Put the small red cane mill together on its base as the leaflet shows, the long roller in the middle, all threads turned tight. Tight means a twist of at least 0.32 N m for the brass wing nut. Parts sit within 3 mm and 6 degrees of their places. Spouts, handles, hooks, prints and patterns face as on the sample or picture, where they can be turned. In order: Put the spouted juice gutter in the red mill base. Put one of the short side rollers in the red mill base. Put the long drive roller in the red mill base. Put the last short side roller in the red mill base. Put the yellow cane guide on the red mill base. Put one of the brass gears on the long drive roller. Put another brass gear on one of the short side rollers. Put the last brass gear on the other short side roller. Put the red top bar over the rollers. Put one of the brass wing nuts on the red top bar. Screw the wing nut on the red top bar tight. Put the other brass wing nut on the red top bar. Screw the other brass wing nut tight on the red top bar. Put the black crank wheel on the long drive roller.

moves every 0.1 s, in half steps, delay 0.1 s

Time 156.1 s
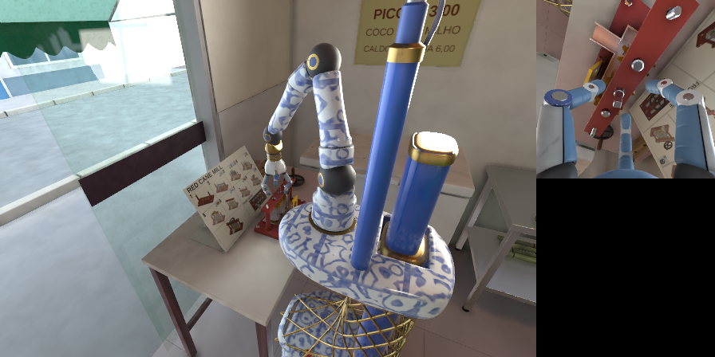C532 R501656476503600501411503545061t500461647i534519646m467519647e537529445

R469426493501508502500t500512500i490494500m510494500
R450422490501510502500t500512500i490494500m510494500
R437424490500512500500t500504499i494497498m506496498
R426428501500514500500t500516493i480489490m520488490
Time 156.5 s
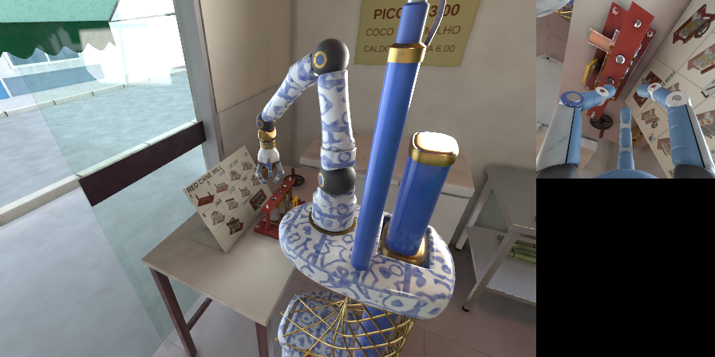C532 R493641475503600501414501550033t500476647i522513647m479512647e539525434

R420428512498516501500t500502500i497498500m502499500
R417432520498518501500t500509497i490494496m510494496
R414436523501520502500t500494504i507504505m493504505
R411440526501522502500t500496502
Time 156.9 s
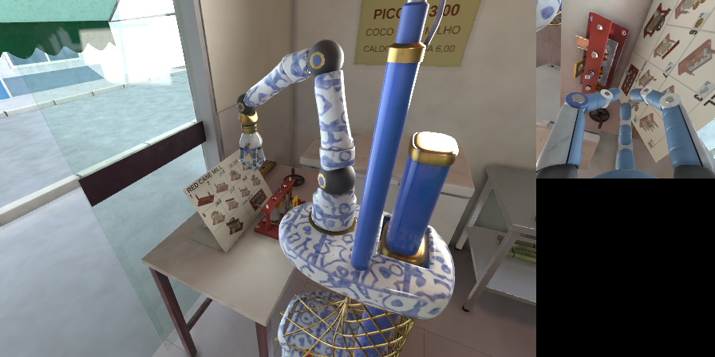C532 R476626477503600501421502561012t500484644i512507643m488507643e536526435

R408446528501522502500
R404456530501522502500
R401464528501522502500
R398480530501522502500
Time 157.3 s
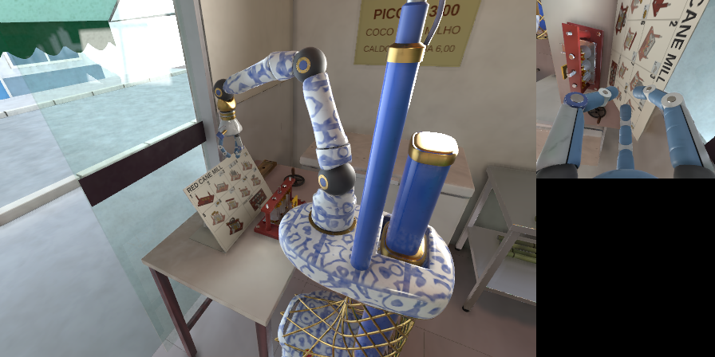C532 R456615483502600501431501573025t500479646i518511646m482510647e527531445

R397500533501522502500
R400524531501524502500
R405544527501524502500
R419564523501522502500
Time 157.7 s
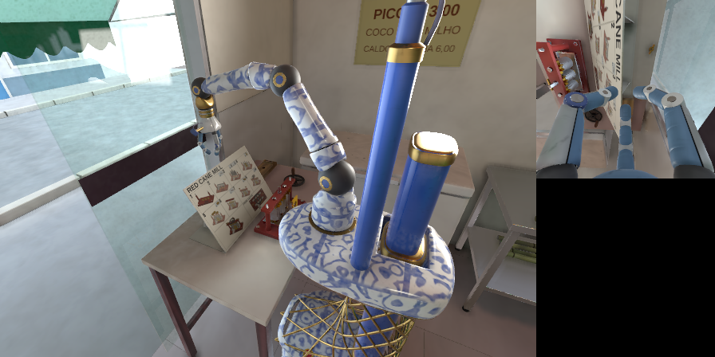C532 R435616489502600500444501583026t500479646i518511647m482510647e510542456

R431582521503522503500e440568527
R444594517503522503500
R456600514502520504500
R463604511501518502500
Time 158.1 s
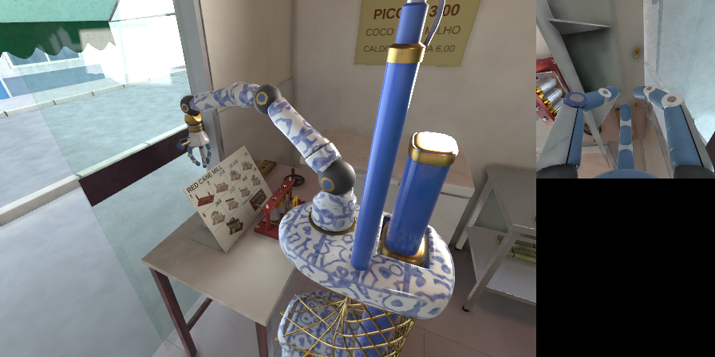C532 R421633493501600500458501591026t500479646i518511647m482510647e496557462

R471608508501518502500
R479612507501518502500
R487610505501514502500
R491608504503512501500
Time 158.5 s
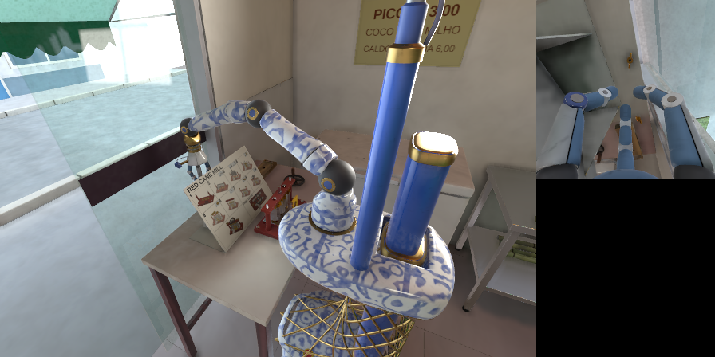C532 R416656494501600499471501596026t500479646i518511647m482510647e488570464

R493598503503510501500
R496580502501508502500
R498560501501506502500
R498540501501504502500
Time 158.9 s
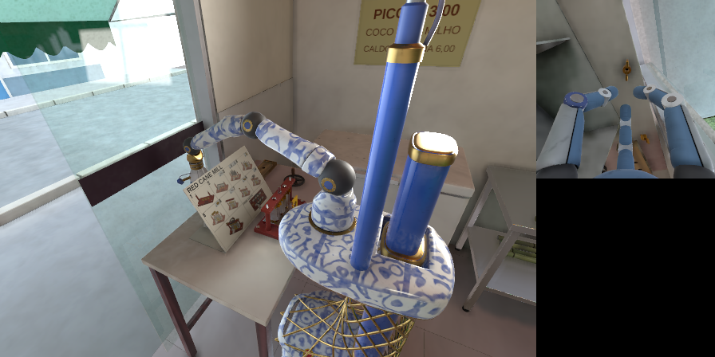C532 R414675495501600500477500597026t500479646i518511647m482510647e484580466

R498530501501504502500
R498518501
R500512500
R500504500500500500500
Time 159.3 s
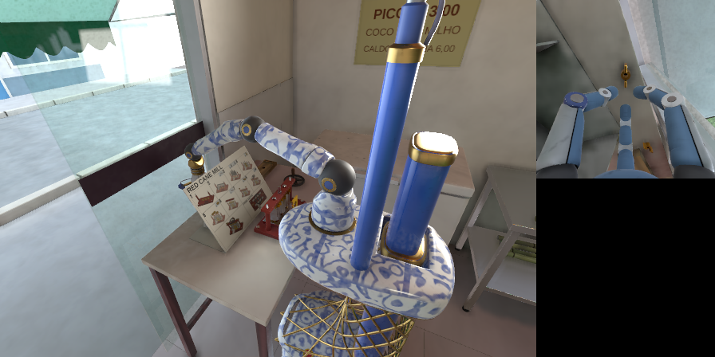C532 R414681495500600500480500598026t500479646i518511647m482510647e482584466

R500500500
hold
hold
hold
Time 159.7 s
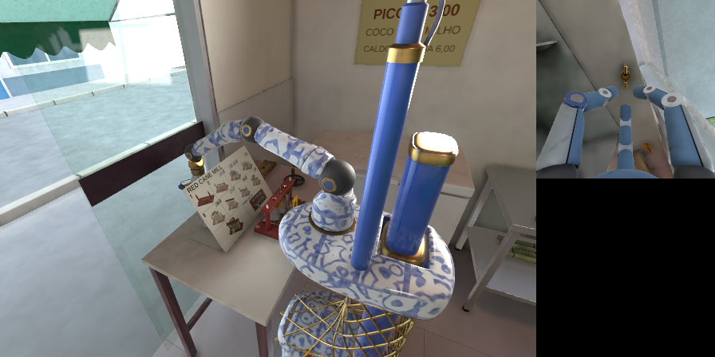C532 R414681495500600500480500598026t500479646i518511647m482510647e482585466

R500510500
R500520500
R500528500
R503534501
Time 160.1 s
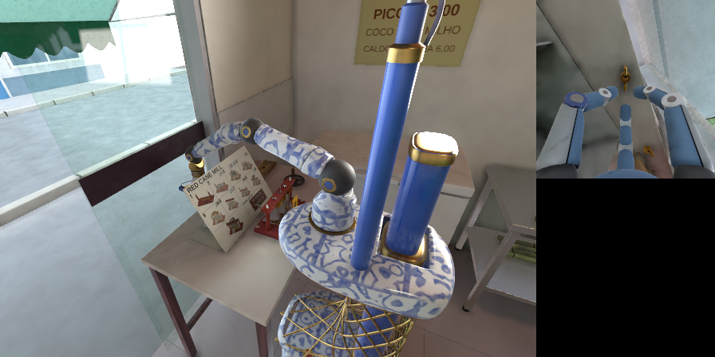C532 R414684495500600500480500598026t500479646i518511647m482510647e482586466

R502532499
R500526500
R500518500500502500500
R500512500
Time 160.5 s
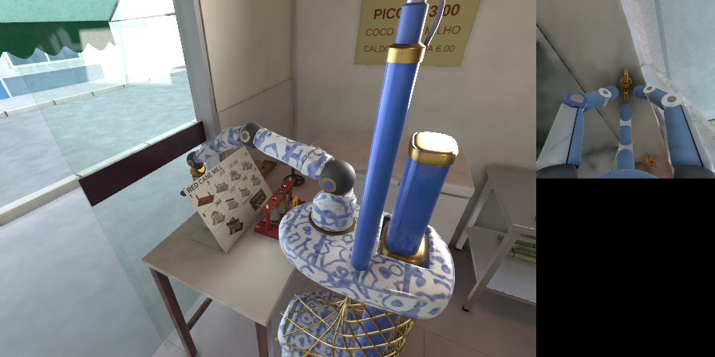C532 R414691495500600500480500598026t500479646i518511647m482510647e481590466

R500506500
hold
hold
hold
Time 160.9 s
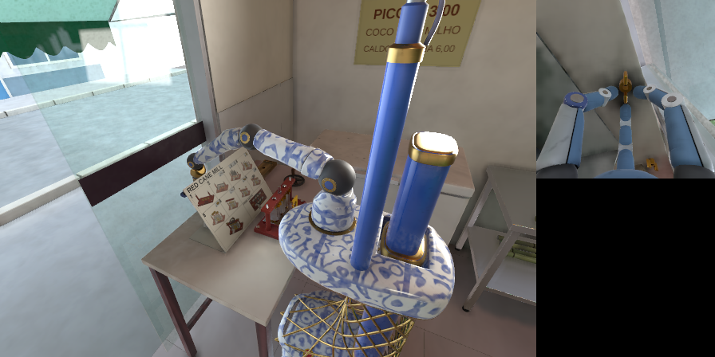C532 R414692495500600500480500598026t500479646i518511647m482510647e480591466

hold
Rt500505500i496497500m505497500
hold
Ri496497500m505497500
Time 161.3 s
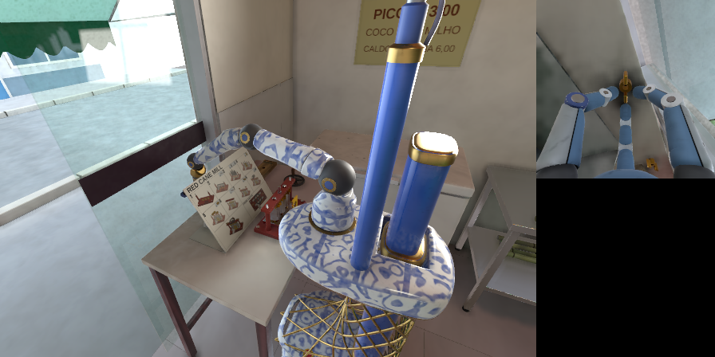C532 R414692495500600500480500598022t500481646i517510647m484509647e480591466

Rt500505500i495498500m505497500
Ri495498500m505497500
Rt500505500i495498500m505497500
Rt500505500i495497499m505497499
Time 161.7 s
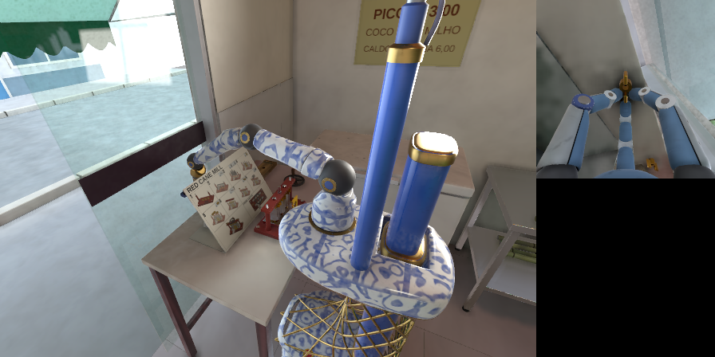C532 R414692495500600500480500598010t500487646i511507647m490506647e480591466

Rt500505500i495497500m505497499
Rt500503500i498498500m505497500
Rt500503498i496497497m505497497
Rt500506496i491494494m509495494
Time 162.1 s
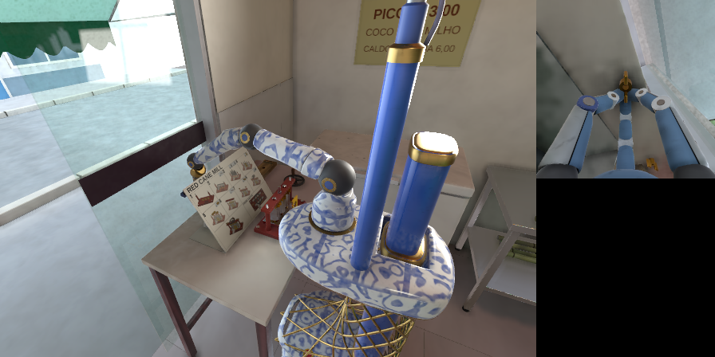C532 R414692495500600500480500598003t500490647i509506648m493504648e480591466

Rt500509494i487493491m512493490
R500498500m512494492
R500494500t500509495
R500482500500498500500m511494493e507490506
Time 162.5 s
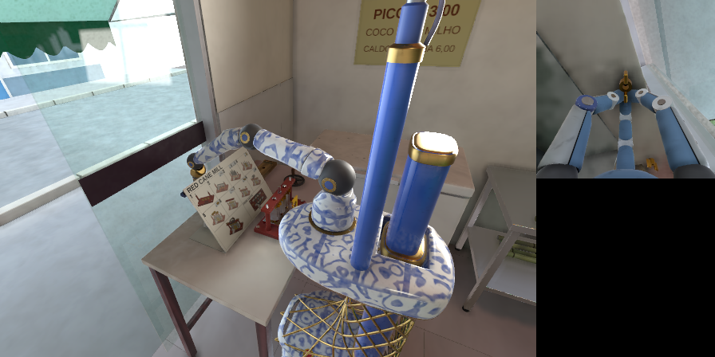C532 R414692495500600500480500598001t500491646i508505646m494503646e480591466

R500466500500496500500i488493493
R501444497500490500500t500509495
R501418497500486500500i488492492
R500402496500480500500
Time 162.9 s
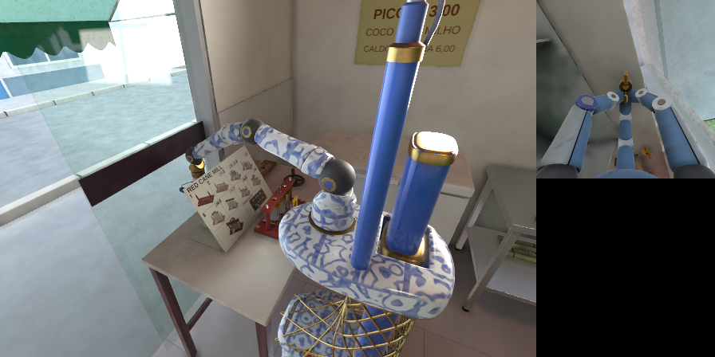C532 R414683494500600500475500597001t500491646i508505646m494503646e482587467

R499396492499472498500
R499394487499466498500
R499392483499462498500
R502394480499460498500
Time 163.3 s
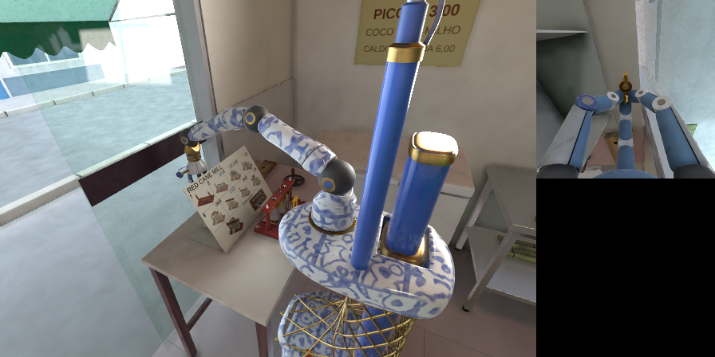C532 R414660492500600500455500589001t500491646i508505646m494503646e486574465

R504394472497456499500
R507398465497454499500e521458489
R508404458499452498500e522460486
R513410449499452498500
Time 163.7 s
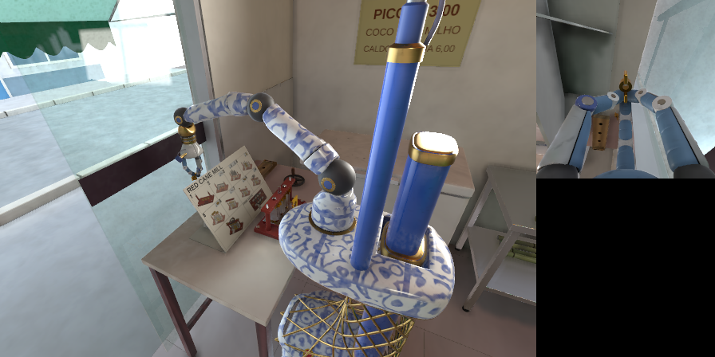C532 R415638486500600500428500569001t500491646i508505646m494503646e491564462

R520420435498450496500
R527434424497450497500
R533452414497450499500
R540472409497450499500
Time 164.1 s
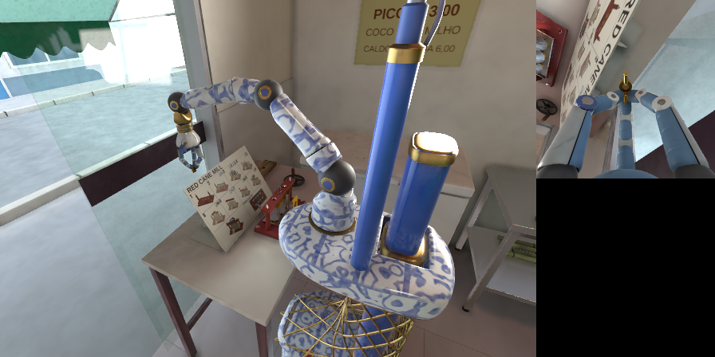C532 R419622471501600500408501538001t500491646i508505646m494503646e497552456

R545490405497448499500
R547508406497450497500
R550522407497452497500
R552532411497454499500
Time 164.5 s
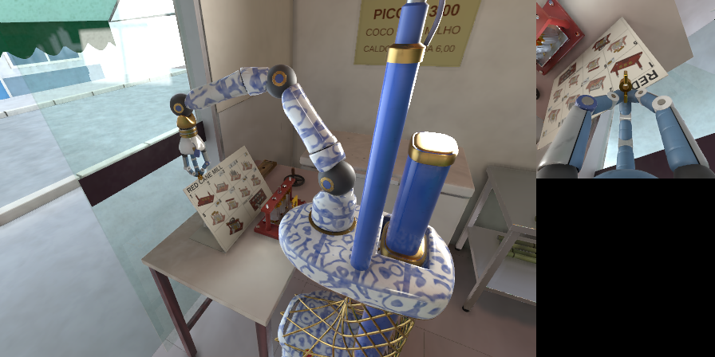C532 R429621452502600500400502501001t500491646i508505646m494503646e507541450

R552538413497454499500e528478484
R552544417497458499500e521484489
R551550420497460499500
R548552423497464497500
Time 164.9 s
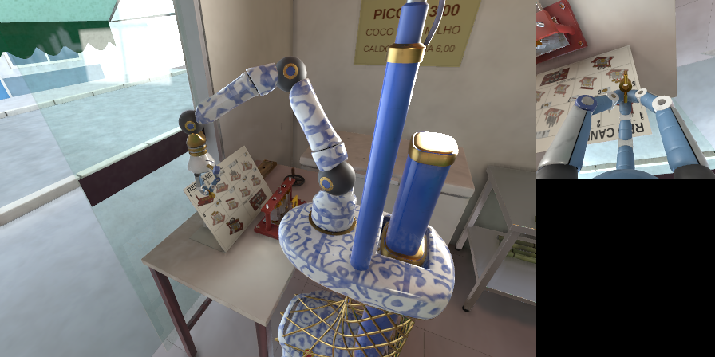C532 R441630433502600500405502469001t500491646i508505646m494503646e513536445

R549554425497468499500
R543548436497474499500
R534538451497482499500
R523530462497488499500
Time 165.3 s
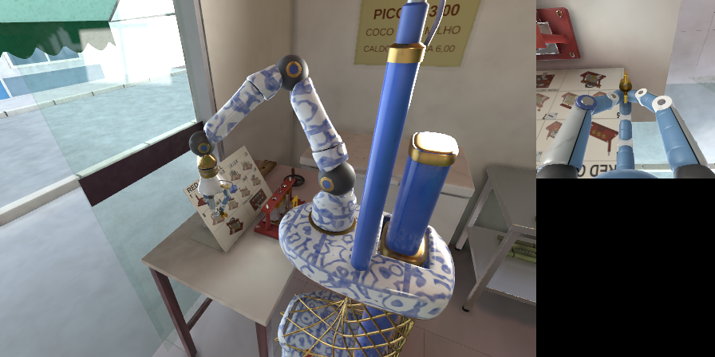C532 R451640418503600499414503448001t500491646i508505646m494503646e514534442

R516522471498492501500
R514516481
R510510487
R506506493
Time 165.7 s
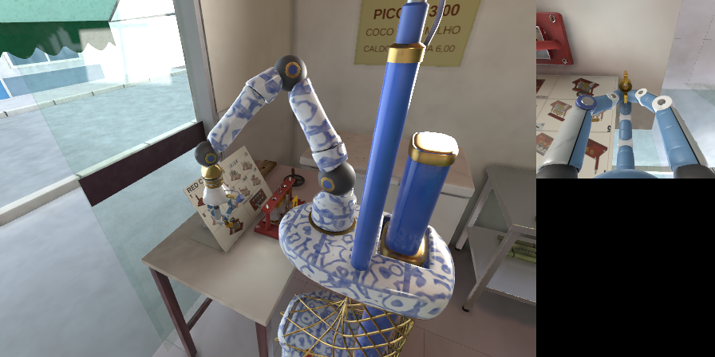C532 R454645413503600499417502444001t500491646i508505646m494503646e513534441

R501502497
hold
hold
B500498500
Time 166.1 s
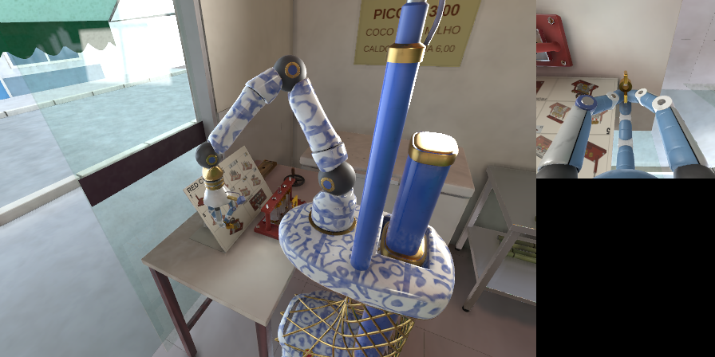C532 R455646412503600499417502444001t500491646i508505646m494503646e512534440

B499490500
B498480500
B498470500
B497462500
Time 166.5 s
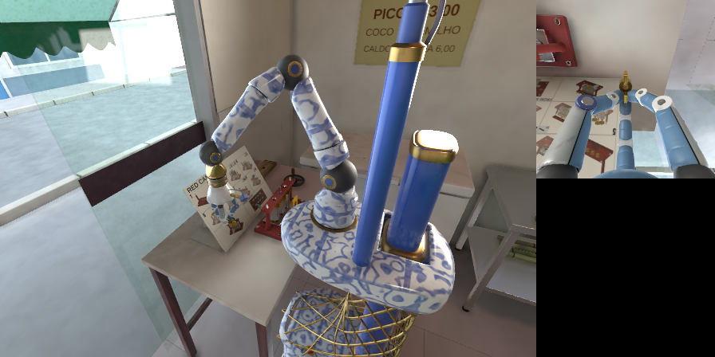C532 R458646417503600499417502444001t500491646i508505646m494503646e515534444

B496455500
B496450500
B496446500
B496446500
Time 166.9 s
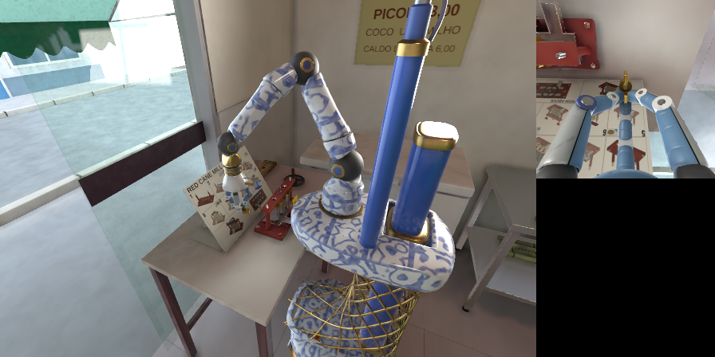C532 R468646434503600499417502444001t500491646i508505646m494503646e524534460

Rt500510495i488491492m510494494 B496448500
B496452500
B496458499
B497465499
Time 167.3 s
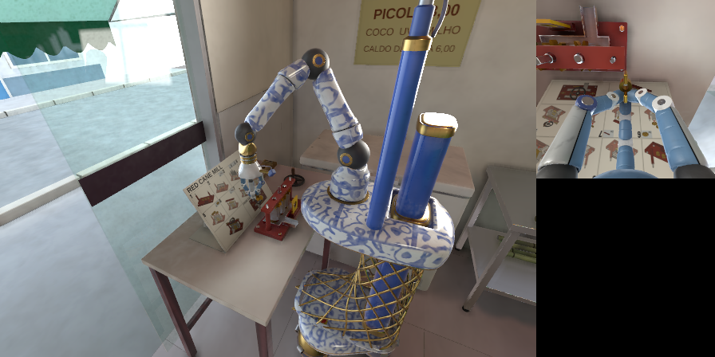C532 R480646453503600498417502444001t500491646i508504646m494503646e536534479

B498475500
B499485501
hold
hold
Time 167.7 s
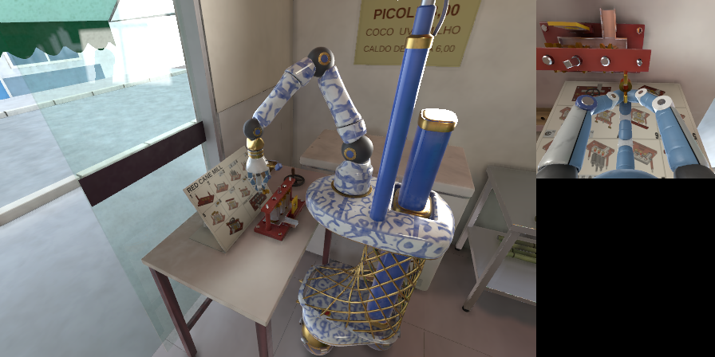C532 R485646461503600498417502444001t500491646i508504646m494503646e542534489

hold
hold
hold
hold
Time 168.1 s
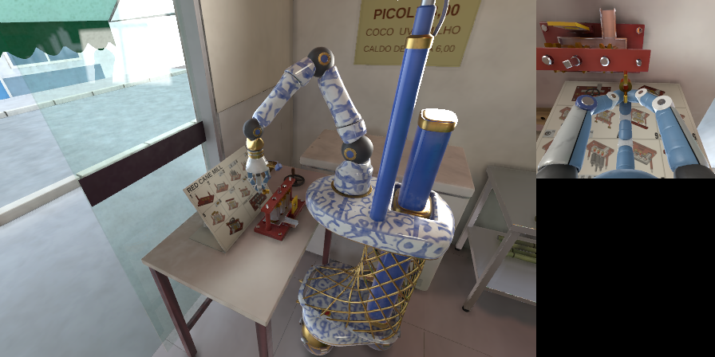C532 R485646461503600498417502444001t500491646i508504646m494503646e542534489

R502500490500498500500
R506500482500494500500
R510502472500488500500
R511506469500484500500
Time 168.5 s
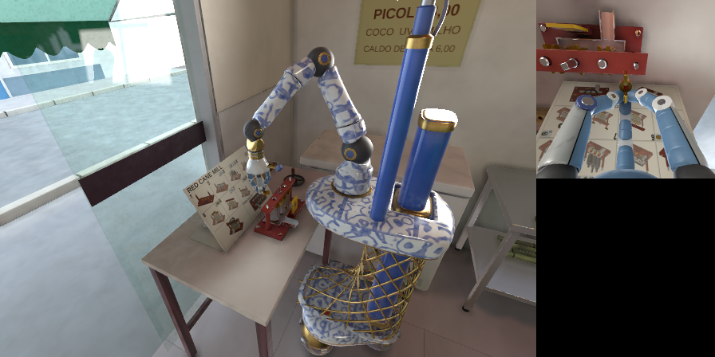C532 R485646458503600499419502442001t500491646i508504646m494503646e542534488

R508512477499484498500
R502516490499488498500
R500514500
R502510499500498500500
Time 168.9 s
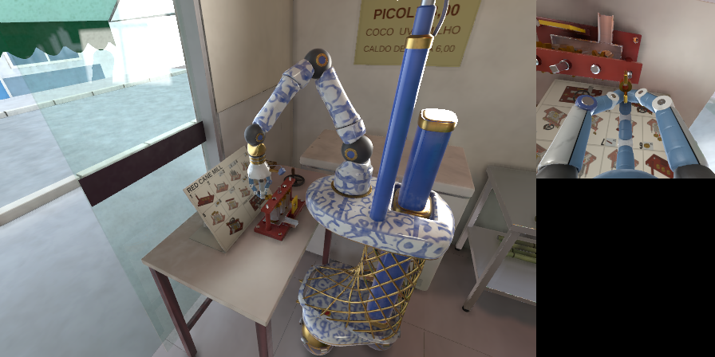C532 R487649454504600499425502434001t500491646i508504646m494503646e540535488

R502506499
hold
hold
hold
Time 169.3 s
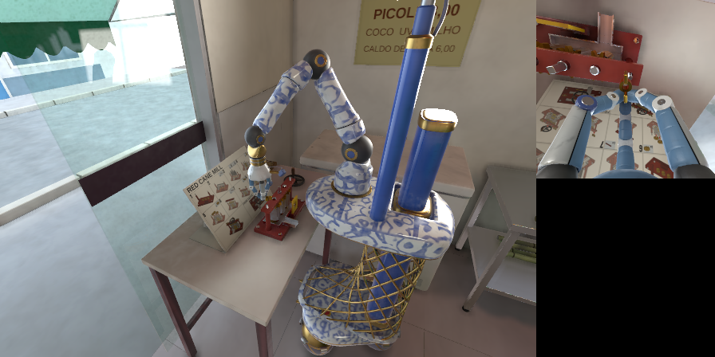C532 R487650454504600499425502434001t500491646i508504646m494503646e539536488

hold
R498502496498498501500
R499506492
R498510490
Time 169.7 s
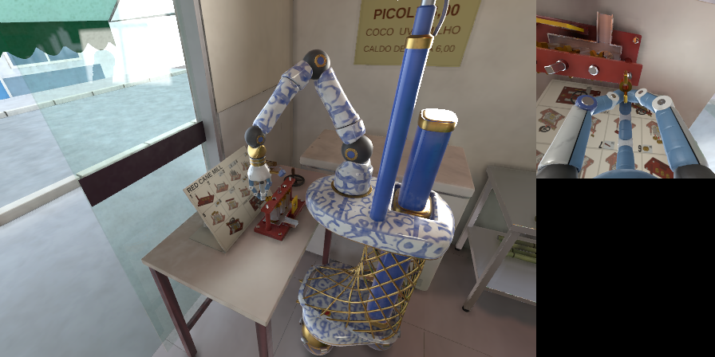C532 R487650454504600498426501433001t500491646i508504646m494503646e539536488

R499512492500498500500
R500512494
R499508498
R500504500
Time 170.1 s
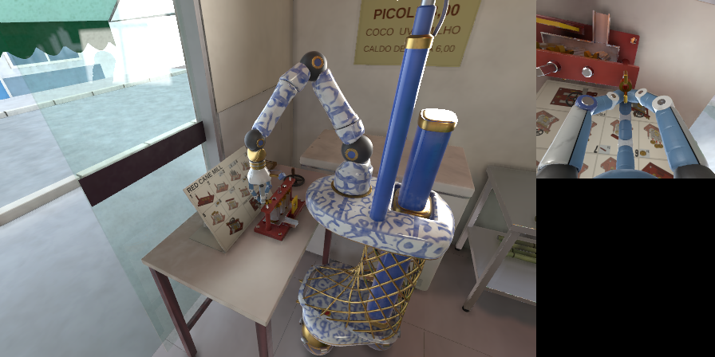C532 R486653452504600498426501432001t500491646i508504646m494503646e536537488

hold
hold
hold
hold
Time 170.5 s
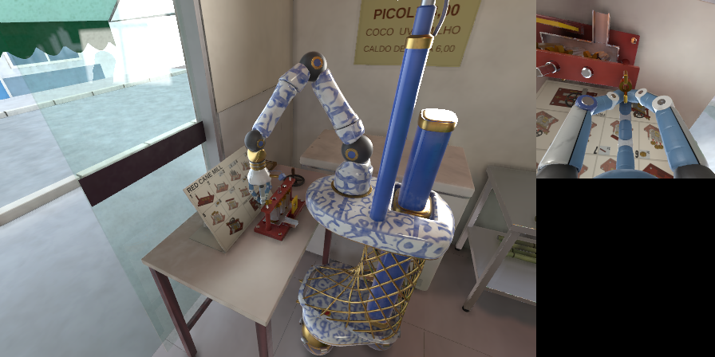C532 R486653452504600498426501432001t500491646i508504646m494503646e536537488

R500504500
R500508500499500503500
R500510500
R503512501
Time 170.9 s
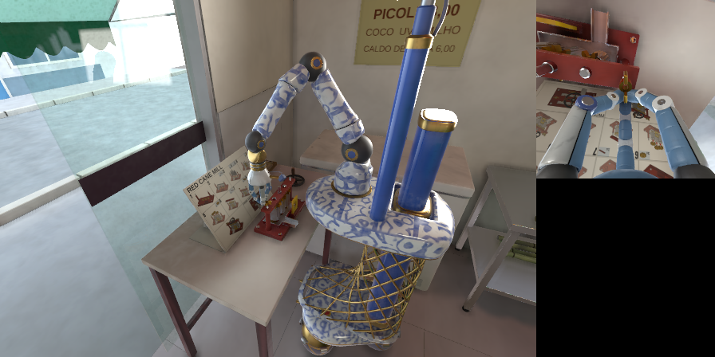C532 R486654452503600498426500432001t500491646i508505646m494503646e536538488

R502514499
R500512500
hold
hold
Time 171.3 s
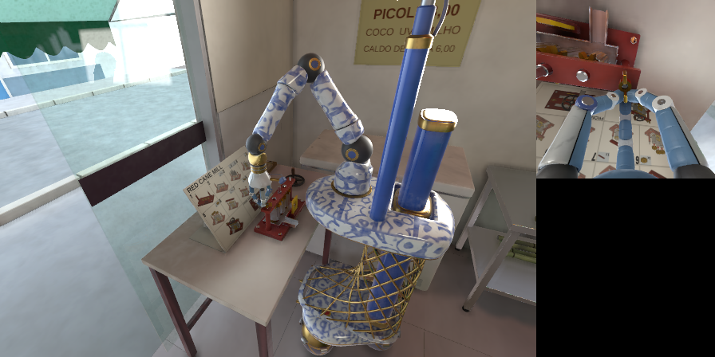C532 R487657452503600498426500432001t500491646i508504646m494503646e534539488

hold
Rt501510494m509494494
hold
hold
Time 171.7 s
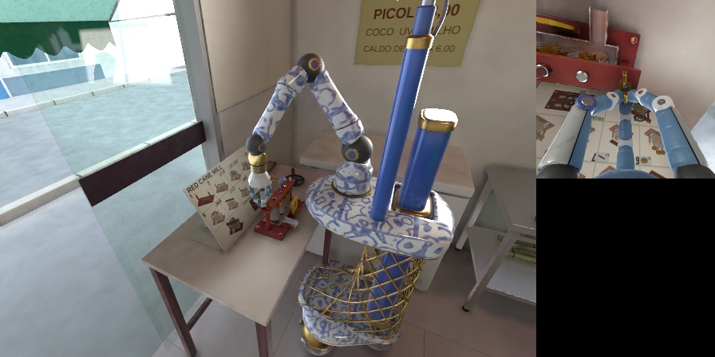C532 R487657452503600498426500432001t500491646i508504646m494503646e534539488

Rt500505497i494495496m505497497
Rt500500501i499500500m501500500
Rt500499500i501501500m499501500
Rt500499500i501501500m499501500
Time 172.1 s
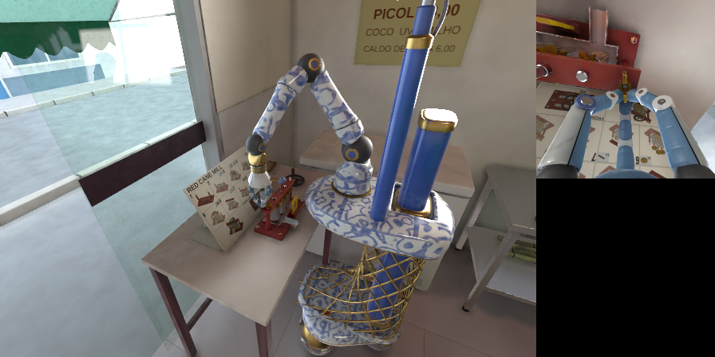C532 R486657452502600498426500432003t500489647i509505646m494503646e534539488

Rt500498499i502501499m498501499
Rt500498500i502501500m498501500
Rt500491500i507504500m491506500
Rt500486501i512507501m486508501
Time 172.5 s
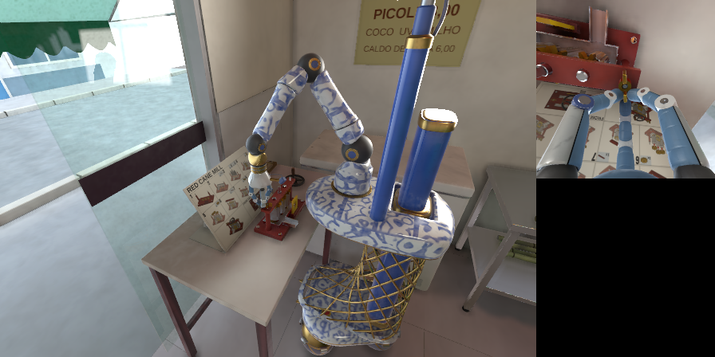C532 R486657452502600498426500432008t500487646i511506646m492504646e534539488

Rt500483500i515509500m483510500
Rt500489500
Ri507504500m492505500
hold
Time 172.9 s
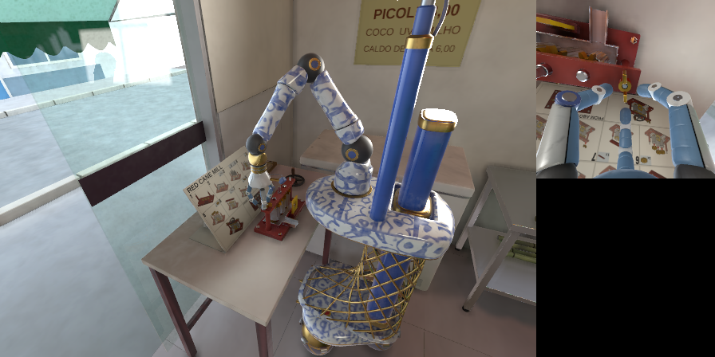C532 R487657452503600498426500432042t500470646i525514646m475514646e534539488

R502498495499500503500
R504496490499498509500
R509494485498498512500
R518496481495500509500
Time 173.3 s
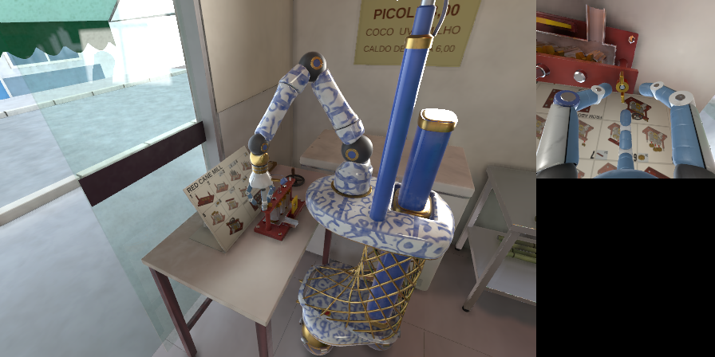C532 R487656451498600497427497432046t500469646i527515646m473516646e536537487

R519496477496500506500
R513498475
R505500472
R494500470
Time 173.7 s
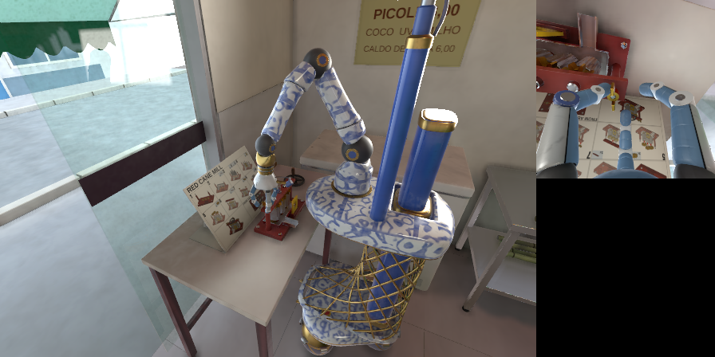C532 R490656446495600496427493432046t500469647i527515646m473516646e539535484

R485500474
R476500480
R471500488498500501500t500503499
R470500500t500505499
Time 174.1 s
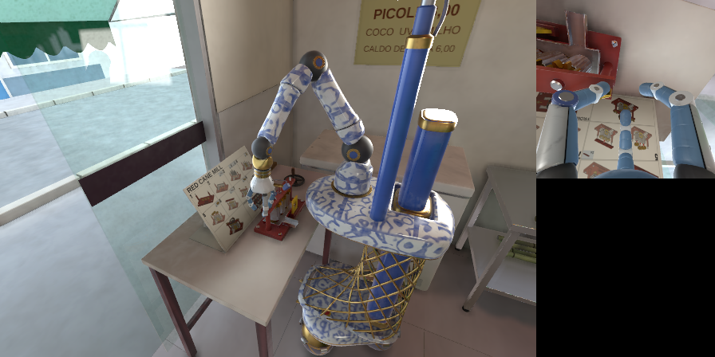C532 R487656441495600495427493432048t500466647i527515646m473516646e535536482

R471500512
R477500523
R486500530t500503499
R497500534t500501500
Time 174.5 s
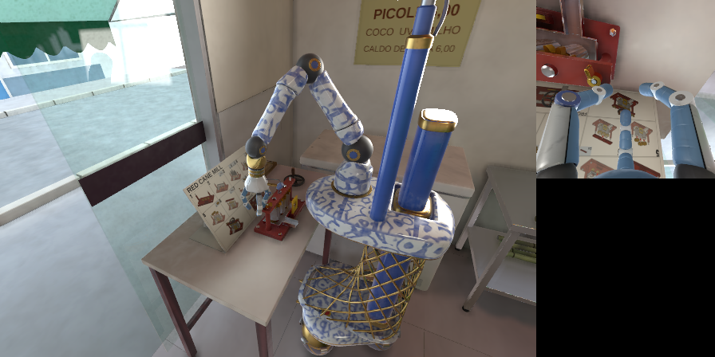C532 R482656443495600495427493432044t500471646i527515646m473516646e533538484

R509502531t500499500
R519502525t500497501
R528502514t500495501
R530500505t500494502
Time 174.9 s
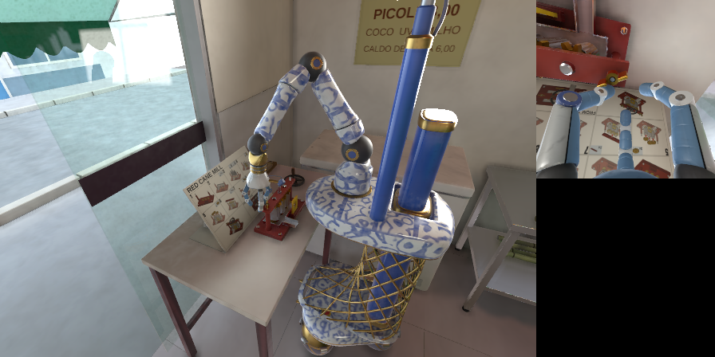C532 R484656449495600495427492432043t500474645i527515646m473516646e535537486

R530500494t500494502e514492498
R528500484
R520500474t500496501
R508500468
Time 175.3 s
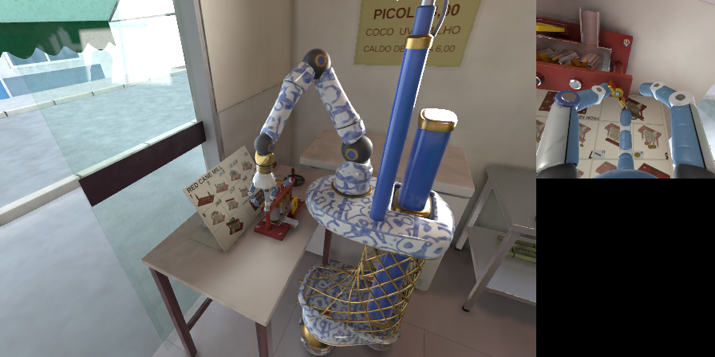C532 R489656448494600495427492432046t500469647i527515646m473516646e539535485

R498500468
R486500471
R477500477t500501500
R470500486t500503499
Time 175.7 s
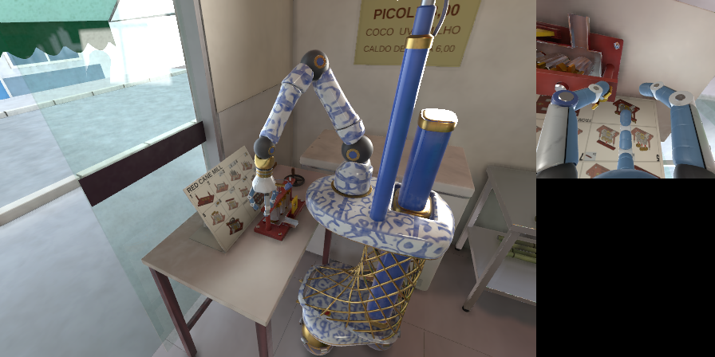C532 R488656442495600495427493432049t500464648i527515646m473516646e536536483

R469500498t500505499
R468498511t500506499
R473500522t500506499
R484500529
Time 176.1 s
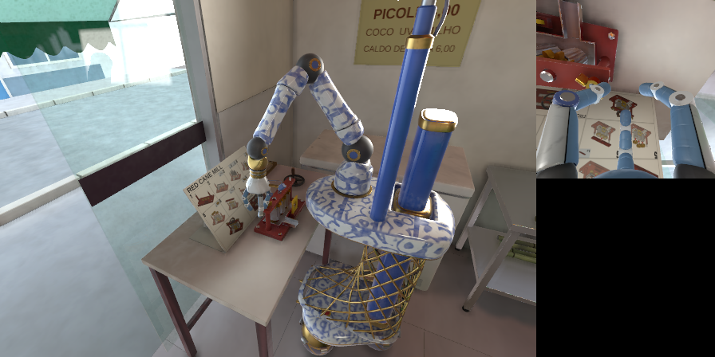C532 R483656442495600495427493432047t500468647i527515646m473516646e533538483

R496500532
R507500532
R518500527
R525502518t500496501
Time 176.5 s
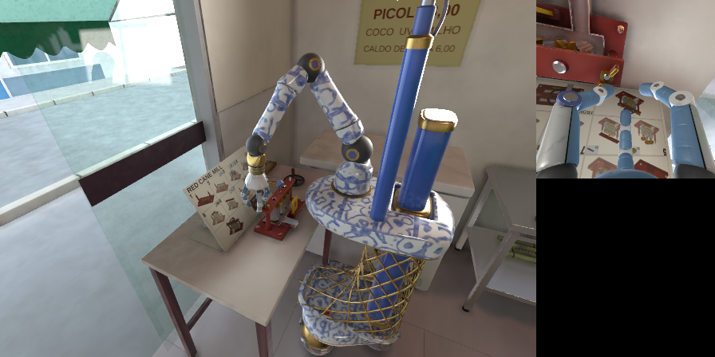C532 R482656448495600495427492432043t500473646i527515646m473516646e534538486

R529502507
R531500496t500495501
R528500484t500495501
R522500475
